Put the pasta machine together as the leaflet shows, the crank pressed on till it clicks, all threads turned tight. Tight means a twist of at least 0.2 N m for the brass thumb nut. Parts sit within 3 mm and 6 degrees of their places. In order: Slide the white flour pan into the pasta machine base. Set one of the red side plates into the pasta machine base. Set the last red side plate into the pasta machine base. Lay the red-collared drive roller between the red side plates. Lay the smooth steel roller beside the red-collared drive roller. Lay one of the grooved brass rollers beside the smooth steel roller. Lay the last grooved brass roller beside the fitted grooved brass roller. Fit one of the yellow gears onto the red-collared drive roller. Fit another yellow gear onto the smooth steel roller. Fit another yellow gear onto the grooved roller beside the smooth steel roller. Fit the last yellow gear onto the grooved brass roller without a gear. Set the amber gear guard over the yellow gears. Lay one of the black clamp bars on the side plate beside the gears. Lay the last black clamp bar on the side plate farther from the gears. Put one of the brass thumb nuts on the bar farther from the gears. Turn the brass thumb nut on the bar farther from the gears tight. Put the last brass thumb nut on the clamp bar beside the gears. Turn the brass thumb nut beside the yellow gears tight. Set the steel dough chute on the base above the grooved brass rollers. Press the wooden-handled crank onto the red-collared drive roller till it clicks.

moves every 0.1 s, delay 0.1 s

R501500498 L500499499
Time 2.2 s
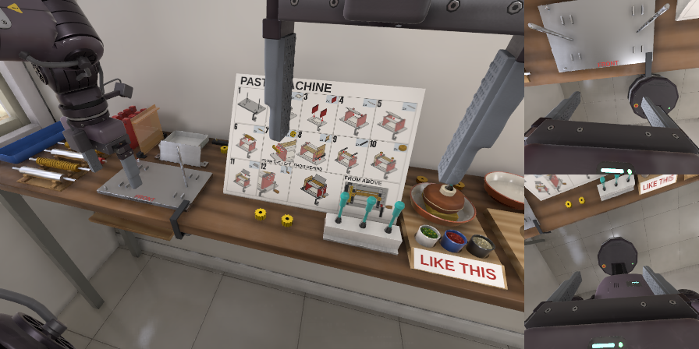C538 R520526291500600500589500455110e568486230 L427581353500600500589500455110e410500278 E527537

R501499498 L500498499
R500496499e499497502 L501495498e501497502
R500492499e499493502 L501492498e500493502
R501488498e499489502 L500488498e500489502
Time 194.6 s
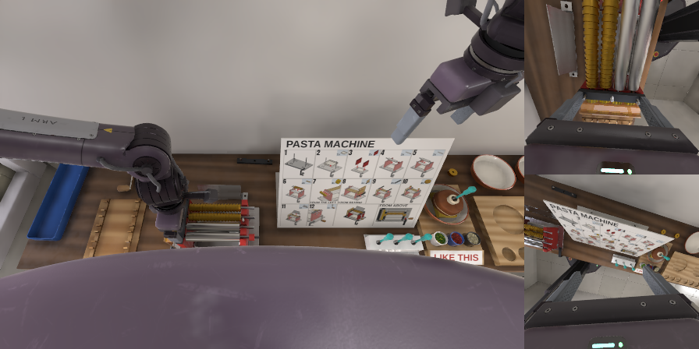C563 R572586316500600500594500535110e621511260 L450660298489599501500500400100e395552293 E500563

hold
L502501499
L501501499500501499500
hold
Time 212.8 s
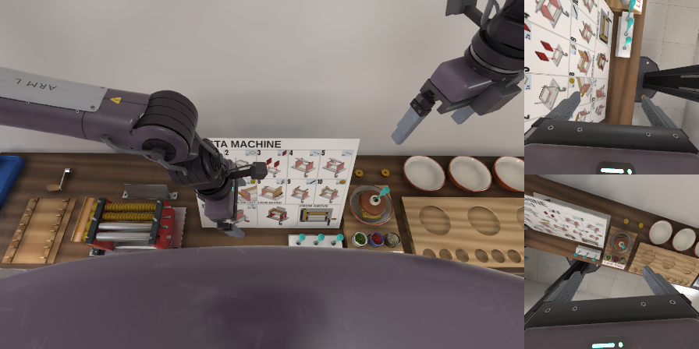C563 R572586316500600500594500535110e624511260 L491638298526597500501500400110e407544299 E500563

B500438501
B500438501
B500438501
B500439500
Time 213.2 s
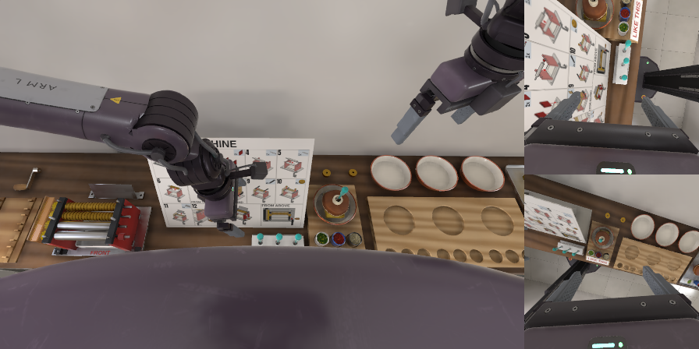C563 R572586316500600500594500535110e624511260 L490638298526597500501500400110e407544300 E500563

B500439500
B500441500
B500442500
B500444501
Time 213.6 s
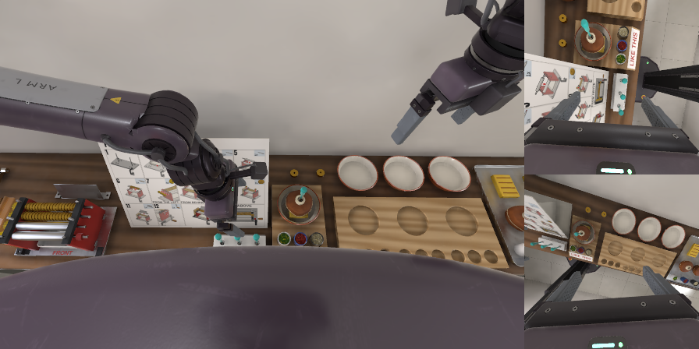C563 R571586316500600500594500535110e623511260 L490638298526597500501500400110e406544300 E500563

B500447501
B500450500
B500453500
B499456500
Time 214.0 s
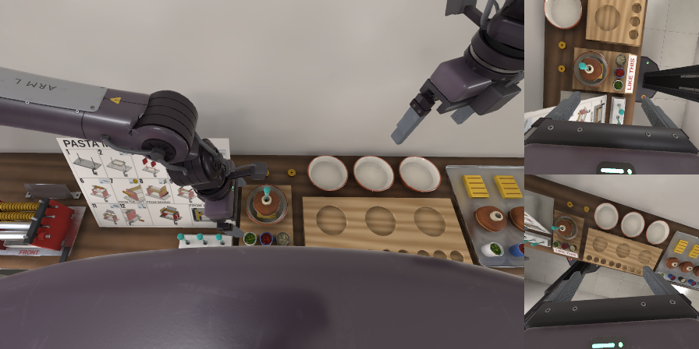C563 R571586316500600500594500535110e622511260 L490638298526597500501500400110e405544299 E500563

B499460500
B500464500
B500468501
B500472501
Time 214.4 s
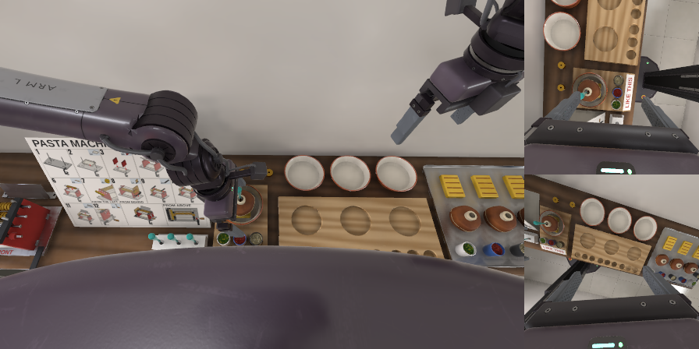C563 R571586316500600500594500535110e620511261 L490638298526597500501500400110e402544300 E500563

B500477500
B500482500
B500487500
B500491500
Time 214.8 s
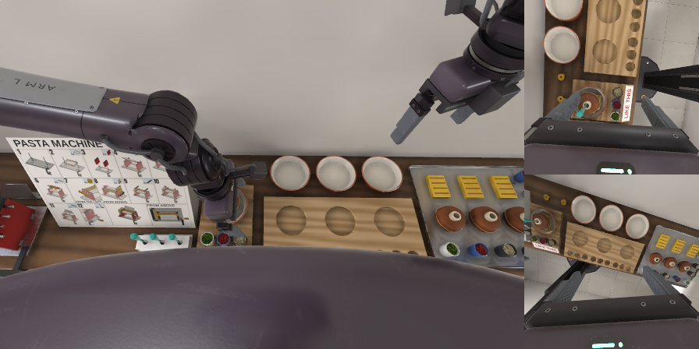C563 R571586316500600500594500535110e620510260 L490638298526597500501500400110e403544299 E500563

hold
hold
hold
hold
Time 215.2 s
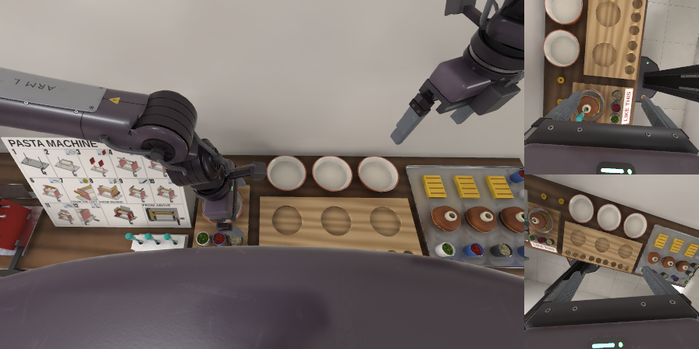C563 R571586316500600500594500535110e620511260 L490638298526597500501500400110e403544299 E500563

hold
hold
L501506507500498501460
L501514517499495503460
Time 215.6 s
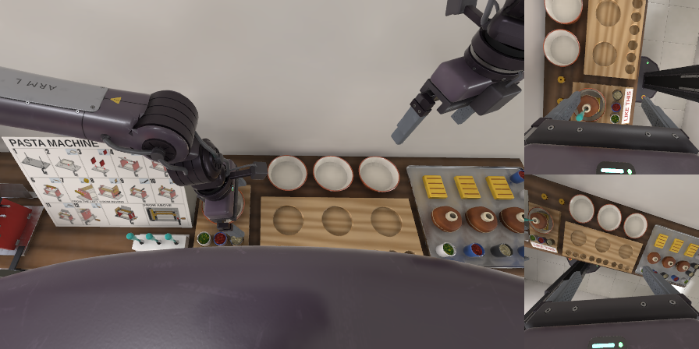C563 R572586316500600500594500535110e621511260 L491638299526597500501500400110e404544300 E500563

L501522528499491504460
L501528536499489505460
L502530539499489506460
L502530539499488506465e528512513
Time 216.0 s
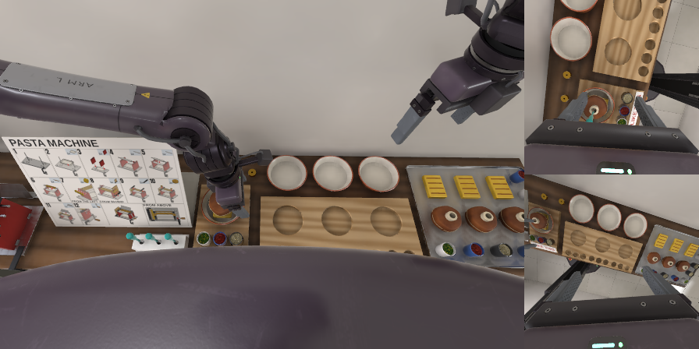C563 R572586316500600500594500535110e621511260 L491649313519598501515498401070e413550305 E500563

L502530539499488506500e530513512
L502530539499488506500e533515511
L502531538499488506500
L502530539499488505500
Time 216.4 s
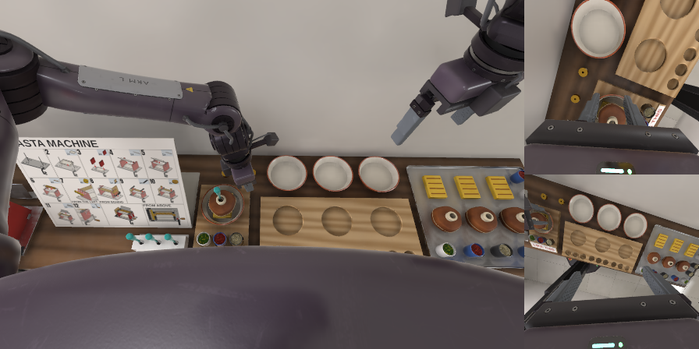C563 R572586316500600500594500535110e620511260 L492663330509600501533498406042e427557310 E500563

L502529538499489505500
L501527535500490505500
L500523523500493504500
L499518510501496502500
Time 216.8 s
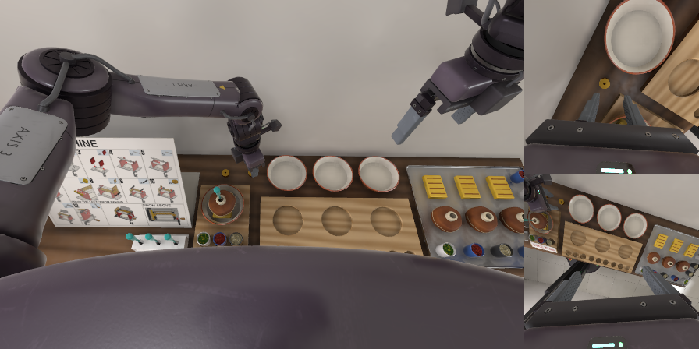C563 R571586315500600500594500535110e620511260 L493676346501600499548499412042e443566310 E500563

L499509503
hold
hold
hold
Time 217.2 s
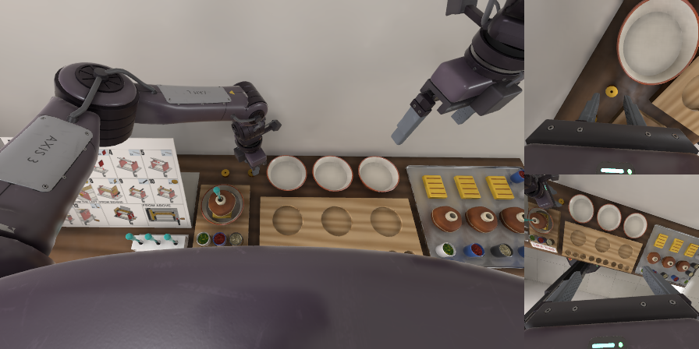C563 R571586315500600500594500535110e620511260 L493680348500600500550500413042e444568310 E500563

hold
hold
L499499499
hold
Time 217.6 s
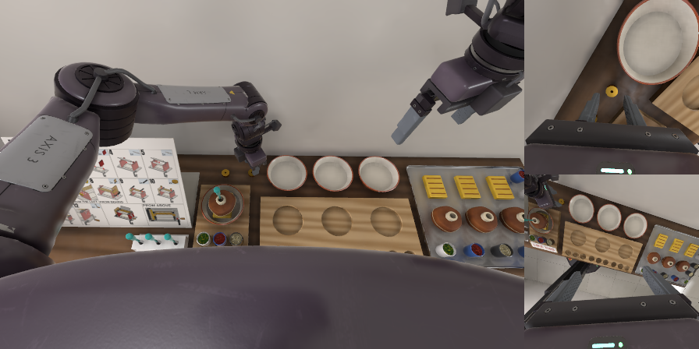C563 R571586315500600500594500535110e620511260 L493680348500600500550500413042e444568310 E500563

hold
L499508499
L499516499
L499518498
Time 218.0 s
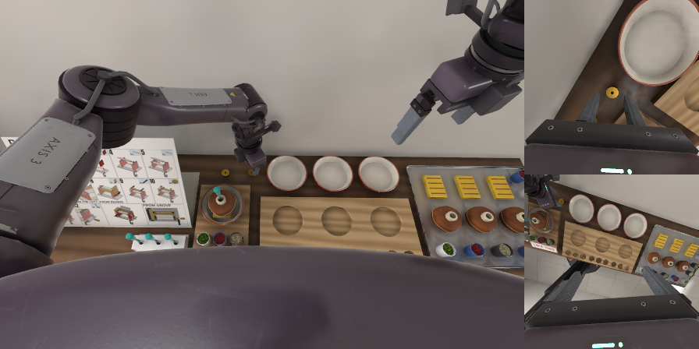C563 R571586315500600500594500535110e620511260 L494684348500600500550500413042e446570310 E500563

L498515498
L499513498
L500510499
L499505498
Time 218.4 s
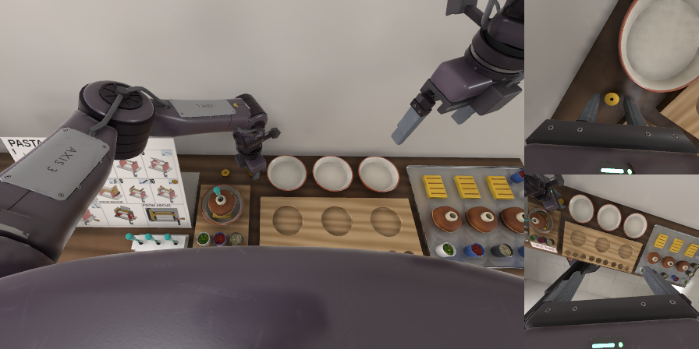C563 R571586315500600500594500535110e620511260 L494689348500600500549500413042e448574308 E500563

L498501499500500500500
hold
L499499498500500500460
L499499498500500500460
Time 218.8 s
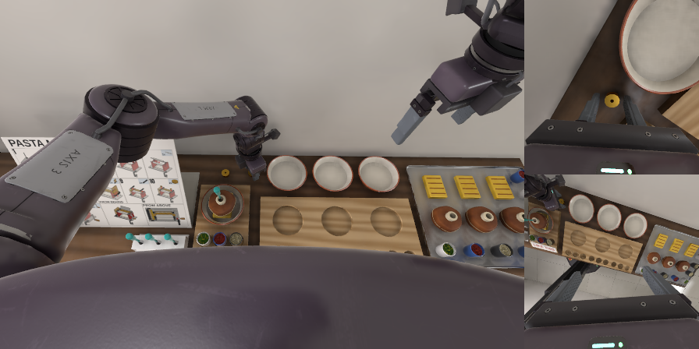C563 R571586315500600500594500535110e620511260 L493690348500600500549500413042e449575308 E500563

L499499499500500500460
hold
hold
L499499498500500500470
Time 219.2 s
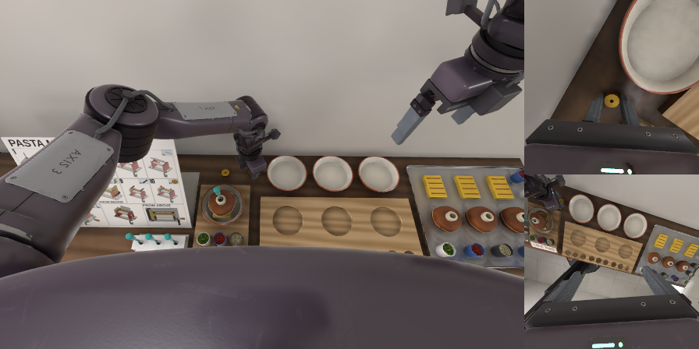C563 R571586315500600500594500535110e620511260 L493690348500600500549500413024e450575308 E500563

hold
hold
L499498499
L498491499e501492503
L497482498e493486505
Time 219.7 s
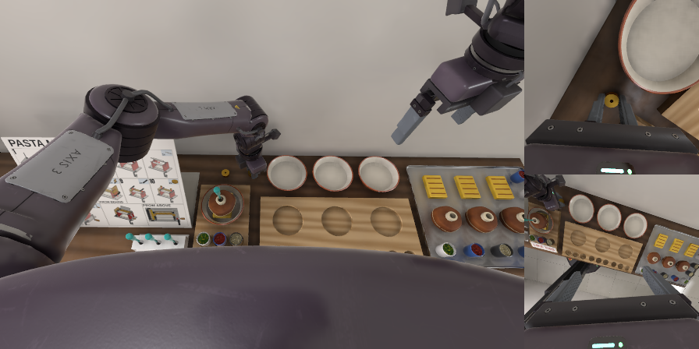C563 R571586315500600500594500535110e620511260 L493689348500600500549500413024e449573308 E500563

L494474495e483483505
L489468491e475480505
L483462487e468475504
L479458483e465472502
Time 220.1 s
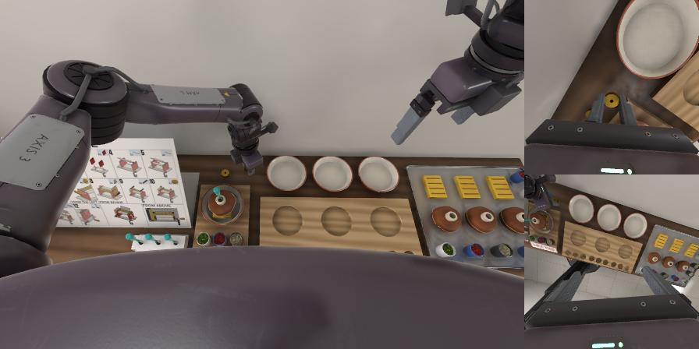C563 R571586315500600500594500535110e620511260 L489675344500600500549500413024e437564311 E500563

L478456482e466471499
L478455483
L478455483499501500500
L477456483499503500500
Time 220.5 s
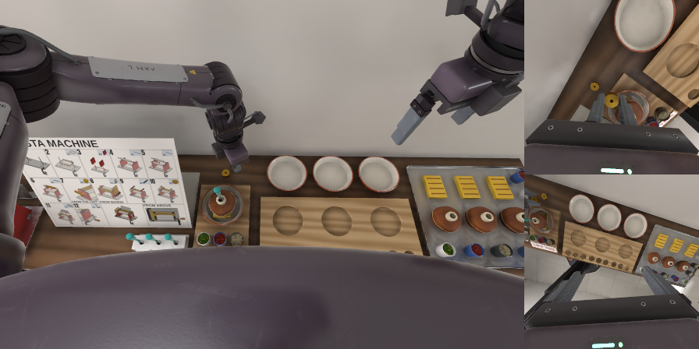C563 R572586315500600500594500535110e621511260 L480656337500600500549500413024e421551308 E500563

L476457483499503500500
L474459482500503500500e471475485
L469464479500503500500
L465470477499504500500
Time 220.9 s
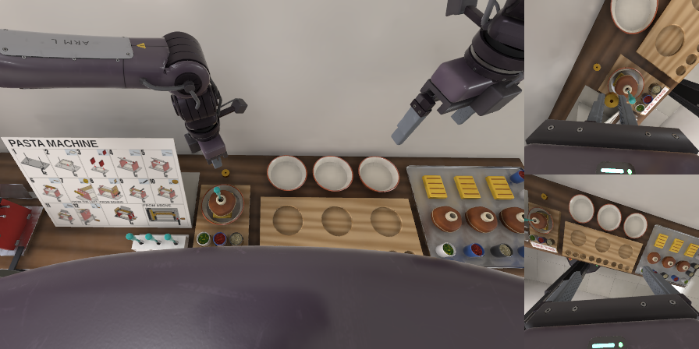C563 R572586316500600500594500535110e620511260 L468638329500600501545500411024e406541301 E500563

L461477476499505500500e466483472
L458484476500505500500e467482468
L456493477500504500500e467493465
L454502478499504500500e466504462
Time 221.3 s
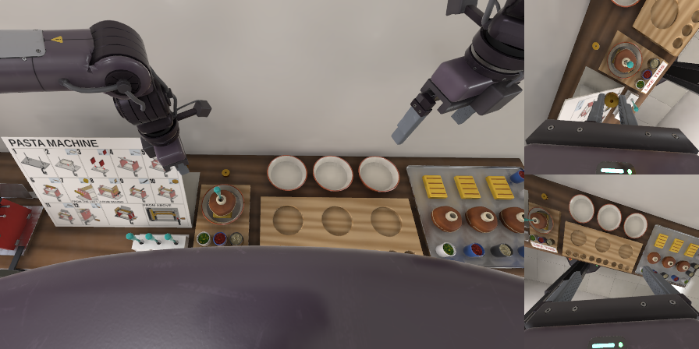C563 R572586316500600500594500535110e621511260 L451631320500600500538500408024e390535286 E500563

L453506478499505500500e468509459
L454506478500505501500e471514456
L453506478500505501500e474517452
L453505478500505501500e478517450
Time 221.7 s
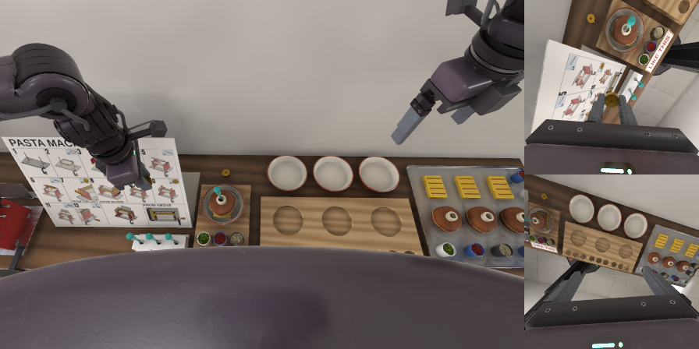C563 R572586316500600500594500535110e621511260 L430633310500600500531500405024e377541265 E500563

L454505478500505500500
L453506479500505500500
L452506484500505501500
L451505488499505501500
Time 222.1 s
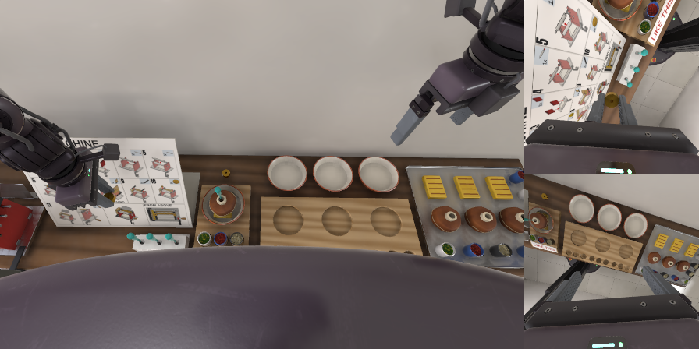C563 R572587316500600500594500535110e621511261 L409637302500600500523500403024e372549242 E500563

L450505490496505502500
L450505489493505503500
L455504490492505502500
Re498499501 L459504491493504500500e500494504
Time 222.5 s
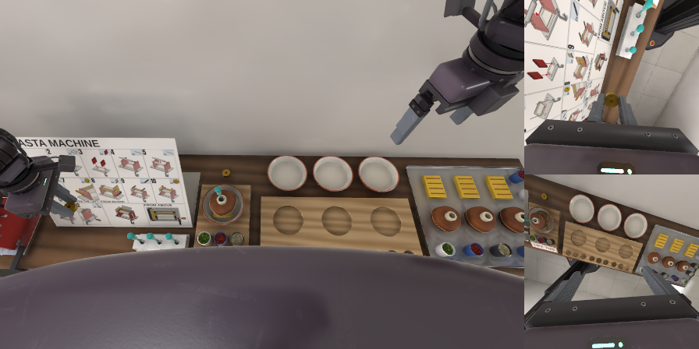C563 R572587316500600500594500535110e621511261 L387639297498600491516491402024e372551236 E500563

L459504490494504499500e499494503
L453505489496505497500e500496502
L450504494499505497500
L450505499503505498500
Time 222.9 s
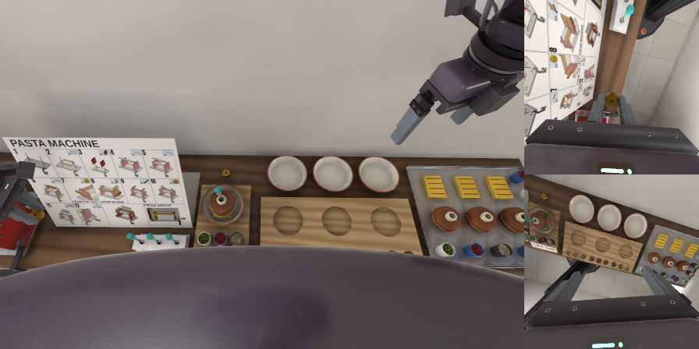C563 R572587316500600500594500535110e621511261 L367642294502599485509485402024e372549236 E500563

L450505502506505498500
L451504504508505500500
L451504504509505502500
L450504505508504503500
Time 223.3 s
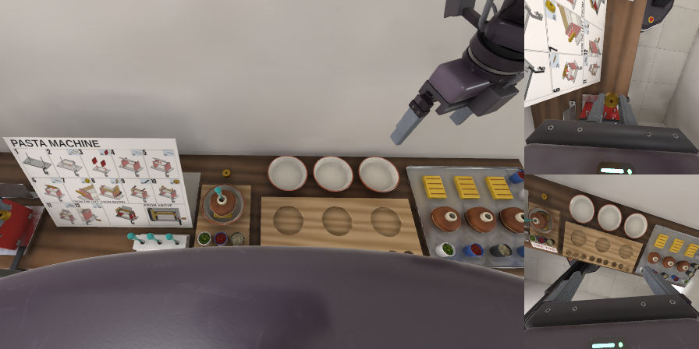C563 R572587316500600500594500535110e621511261 L345645295502600495501495400024e372549236 E500563

L451506506505502502500
L453508508502501501500
L465512508
L484517504
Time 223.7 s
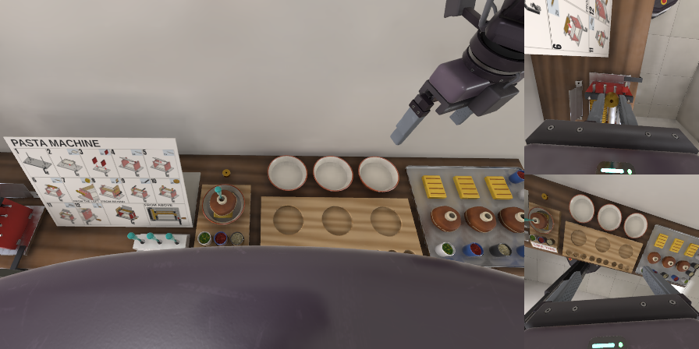C563 R572587316500600500594500535110e621511261 L325649299501600500499500400024e373552250 E500563

L498514500
L502505497501500501500
hold
hold
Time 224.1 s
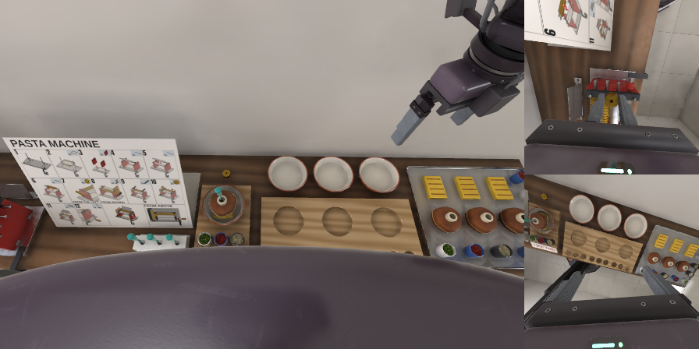C563 R572587316500600500594500535110e621511260 L323653298500600500499500400024e373553251 E500563

hold
L502500501
L501500500
L499500499
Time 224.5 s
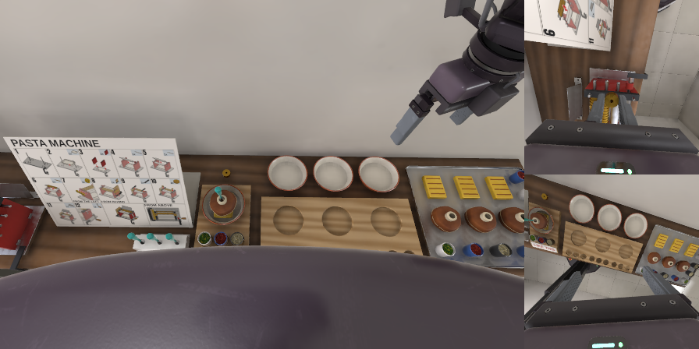C563 R572587316500600500594500535110e621511261 L324653299500600500499500400024e374553252 E500563

L498501498
L497501498
L497502499500500501500
L498502500
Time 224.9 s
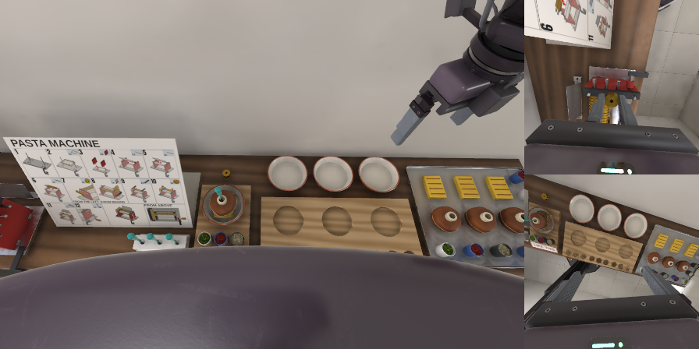C563 R572587316500600500594500535110e621511261 L322655299500600500499500400024e374554254 E500563

L498502499
L498503499
L500504499
L501504499
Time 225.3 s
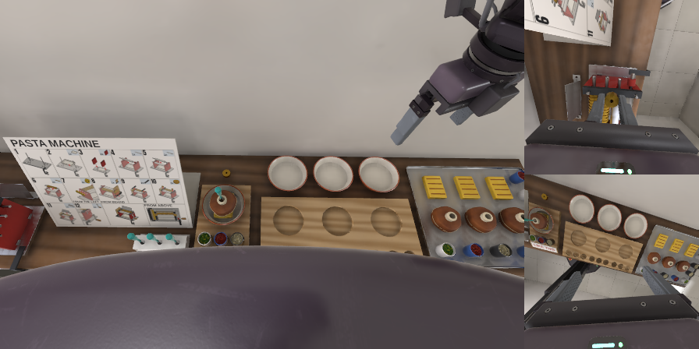C563 R572587316500600500594500535110e621511260 L321657299499600500499500400024e375555256 E500563

L501503498
L501498498
hold
hold
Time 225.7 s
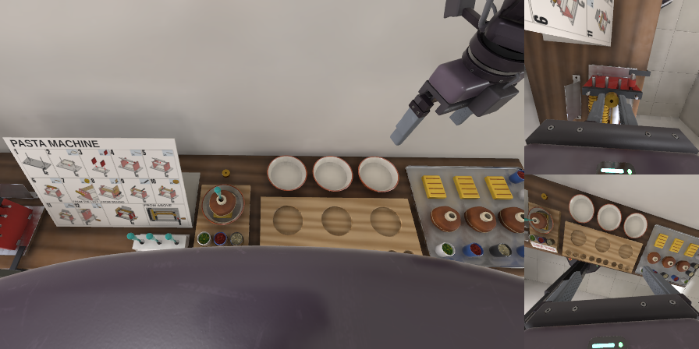C563 R572587316500600500594500535110e621511261 L320656299499600500499500400024e374555256 E500563

hold
hold
hold
L502499499
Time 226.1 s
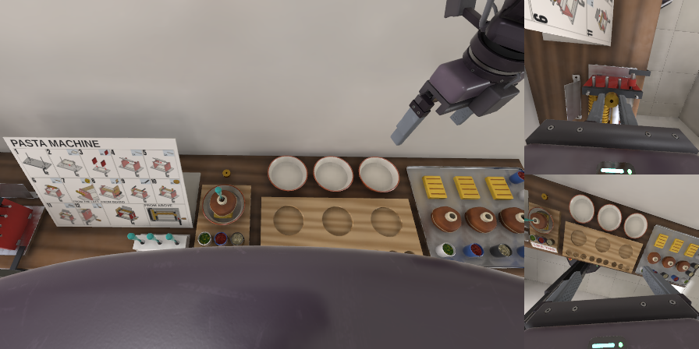C563 R572587316500600500594500535110e621511260 L321656299499600500499500400024e374555256 E500563

L501499500
hold
L501500497
L502500494
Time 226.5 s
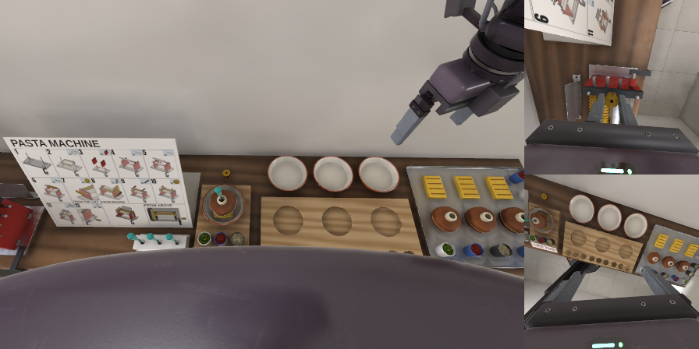C563 R572587316500600500594500535110e621511260 L320657299499600500499500400024e375555256 E500563

L503500495
L504499500
L504499502
L500499501
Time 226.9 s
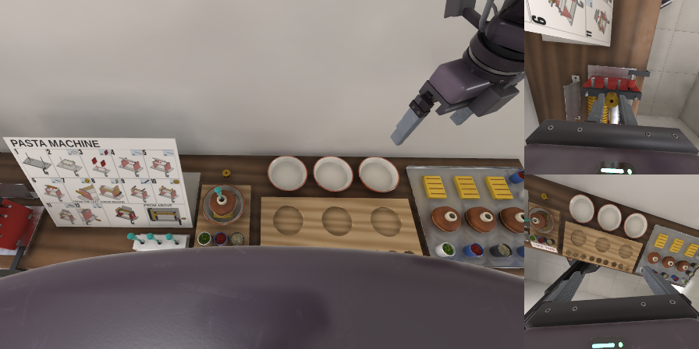C563 R572587316500600500594500535110e621511261 L321657299499600500499500400024e374555255 E500563

L498499500
L499499498
L502500497
L504500497
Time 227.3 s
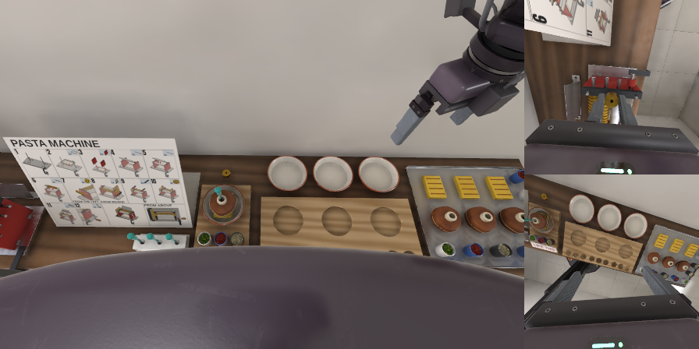C563 R572587316500600500594500535110e621511261 L321657298499600500499500400024e374555255 E500563

L502500498
L501500499
L501501500
L501502500
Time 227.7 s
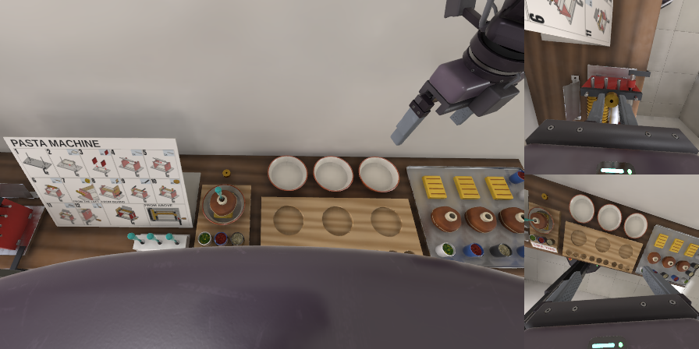C563 R572587316500600500594500535110e622511261 L321658298499600500499500400024e375555255 E500563

L501502499
L501502499
L501502499
L501502499
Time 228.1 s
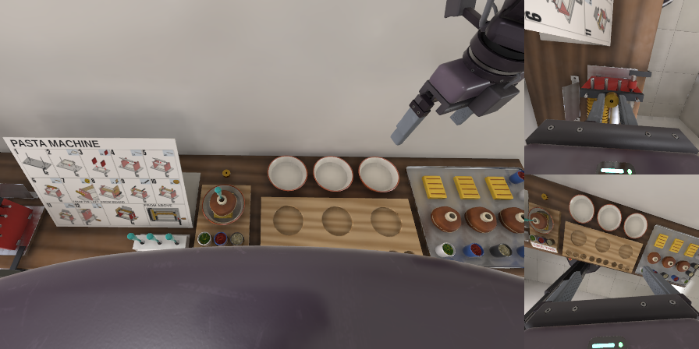C563 R572587316500600500594500535110e621511261 L321659299500600500499500400024e375556257 E500563

L501502499
hold
hold
hold
L501502499500521500500
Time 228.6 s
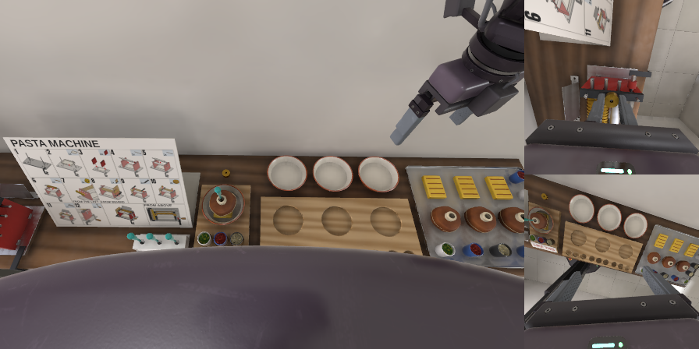C563 R572587316500600500594500535110e621511261 L320659299499600500499500400024e374557257 E500563

L501502499500543500500
L501502499499550500500
L501502499499551500500
L501502500500551500500
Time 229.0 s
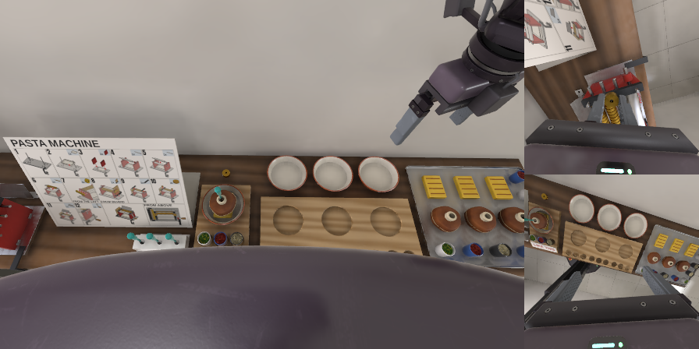C563 R572587316500600500594500535110e621511261 L320659299499600500443499418024e374556258 E500563

L502502500500551500500
L502502500500551500500
L502502500499551500500
L502502500499551500500
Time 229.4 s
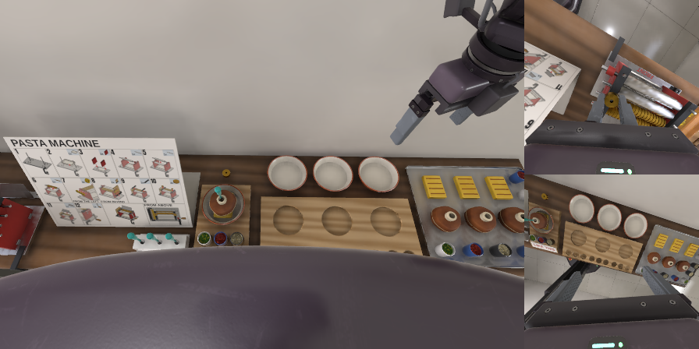C563 R572587316500600500594500535110e621511261 L320659299499600500402499480024e375555258 E500563

L502502500500551500510
L502502500500551500508
L503502500499548499500
L503502500500530499500
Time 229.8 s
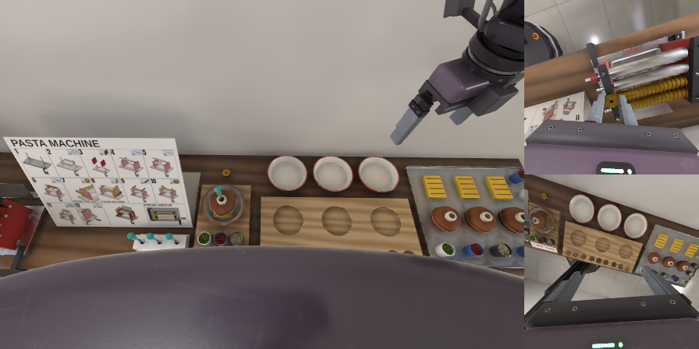C563 R572587316500600500594500535110e621511261 L320659299499600500415499553024e375554259 E500563

L503502500500511500500
hold
hold
hold
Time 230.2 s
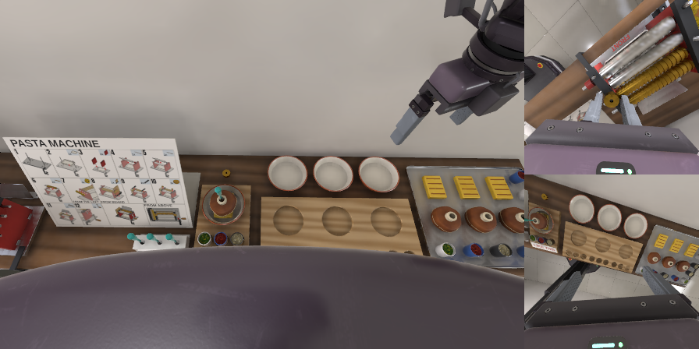C563 R572587316500600500594500535110e621511260 L321660299499600499426500568032e375553258 E500563

hold
hold
hold
hold
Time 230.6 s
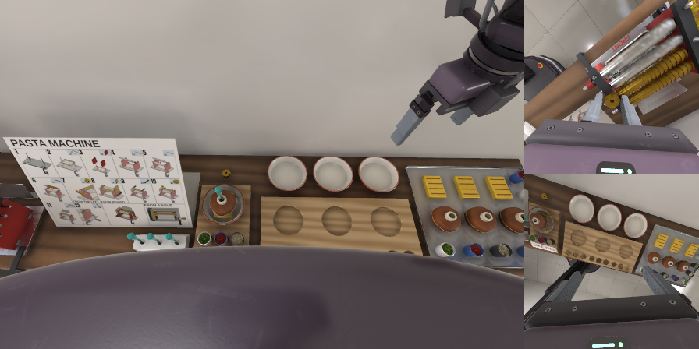C563 R572587316500600500594500535110e621511261 L321660299499600500426500567032e375553258 E500563

hold
L502498498
L503498498
hold
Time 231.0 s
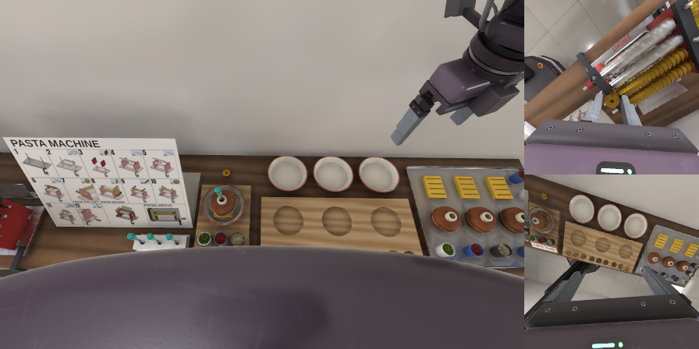C563 R572587316500600500594500535110e621511260 L321660298499600500426500567032e375553257 E500563

hold
hold
L502499499500477500500
L501498499501454500500
L501498499501446500500
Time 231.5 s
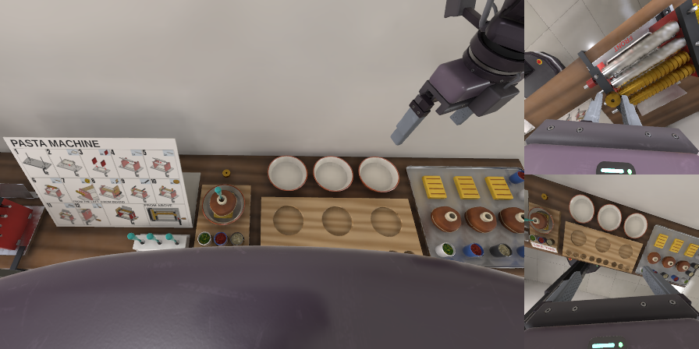C563 R572587316500600500594500535110e621511261 L321660299499600500412500548032e375554257 E500563

L501499498500445500500
L501499499500446500500
L501499499500446500500
L501499499501445501500
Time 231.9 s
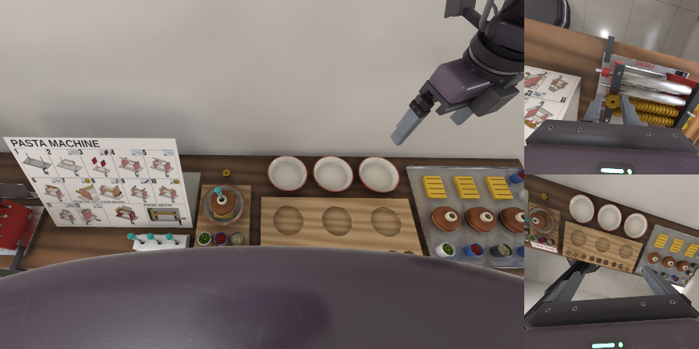C563 R572587316500600500594500535110e621511261 L321660298500600500403500477032e375555257 E500563

L501499499501445501500
L501498498500446500500
L501498499500446500500
L502499499500445500500
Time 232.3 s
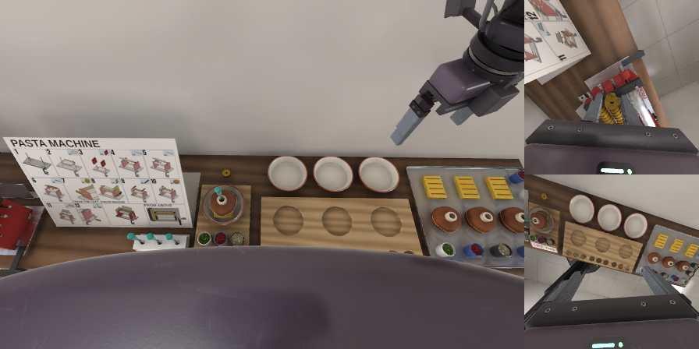C563 R572587316500600500594500535110e621511261 L321660298500600500461499408032e375557257 E500563

L501499499501445500500
L501499499501446500500
L501498498500445500500
L502499498500445500500
